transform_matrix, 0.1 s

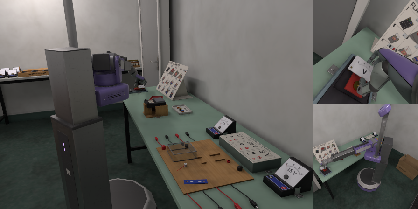R 741 486 42, 2 6 -100, 88 -48 -1, 28, tips 15 15 108, 15 83 110, 7 32 70, -7 29 64, -17 31 57. Base. Camera -777 -1274 606, 67 68 -31, 71 -71 -4
matrix: 0.475 0.880 0.019 0.741 0.878 -0.475 0.063 0.486 0.064 -0.013 -0.998 0.042; gripper: 0.028; thumb: 0.015 0.015 0.108; index: 0.015 0.083 0.110; middle: 0.007 0.032 0.070; ring: -0.007 0.029 0.064; little: -0.017 0.031 0.057
base: 0.000 0.000 0.000

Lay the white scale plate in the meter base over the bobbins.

matrix: 0.475 0.880 0.019 0.742 0.877 -0.476 0.063 0.486 0.064 -0.013 -0.998 0.049; gripper: 0.029; thumb: 0.015 0.014 0.109; index: 0.015 0.082 0.110; ring: -0.008 0.029 0.064; little: -0.017 0.031 0.058
